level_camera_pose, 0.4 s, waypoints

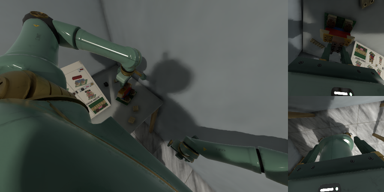R 205 679 63, 0 100 0, 76 0 -64, 110. L -120 425 394, -32 93 17, -48 0 -88, 30. Base. Head 40 54. Camera 1314, 0 81 58, 100 0 0
R551670266500600500576500436110 L470606348468593517452500412030 B500500500 E500500

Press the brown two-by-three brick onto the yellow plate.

L470609348468593517452500412000
